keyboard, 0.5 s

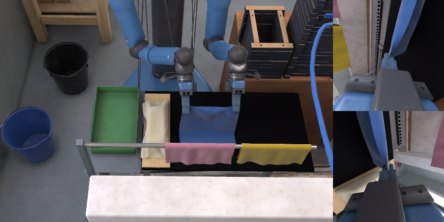R 96 1376 863, 4 73 -68, 4 -68 -73, 6. L 304 1365 866, 2 73 -68, -2 68 73, 2. Base. Camera 1542, 1 85 53, 100 -1 0

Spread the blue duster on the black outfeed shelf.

R> a1 r51 s64 k8 l1 x1 L> a1 r54 s66 k7 x2
